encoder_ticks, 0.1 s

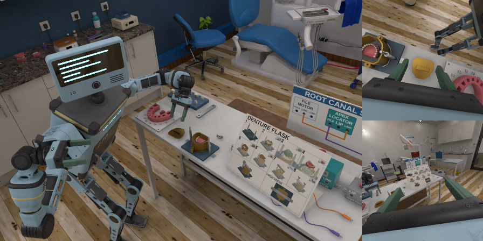R joints 49 61 59 138 -78 83 11, 325 -369 1274, 87 48 -7, 48 -86 13, 110. L joints 88 66 -46 116 -66 93 -59, 406 260 980, -17 -51 -85, -95 32 0, 70. Torso joints 388. Base. Camera 987 -943 1969, -34 72 -61, 93 35 -9
2611,2736,2720,3618,1166,2995,2171,110,3050,2801,1519,3365,1302,3105,1381,70,388,0,0,2048

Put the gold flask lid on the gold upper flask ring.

2611,2738,2720,3618,1166,2995,2171,110,3010,2823,1482,3371,1279,3067,1306,70,387,0,0,2048
